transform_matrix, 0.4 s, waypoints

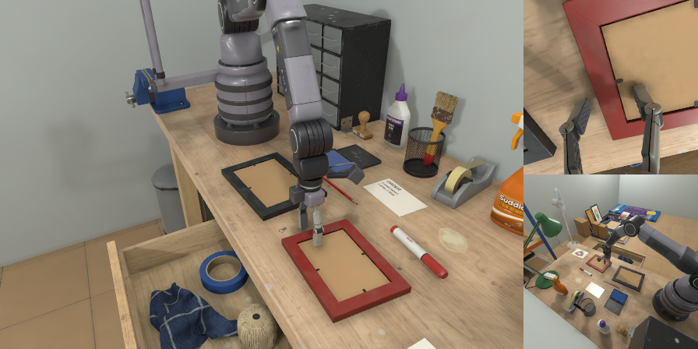R 524 -93 905, 1 0 -100, 100 -7 1, 47. Camera 1005 -395 1392, -78 34 -53, 43 90 -5
matrix: 0.067 0.998 0.011 0.524 0.998 -0.067 0.003 -0.093 0.004 0.011 -1.000 0.905; gripper: 0.047

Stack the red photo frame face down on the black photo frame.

matrix: 0.067 0.998 0.004 0.522 0.998 -0.067 0.004 -0.092 0.004 0.004 -1.000 0.907; gripper: 0.011
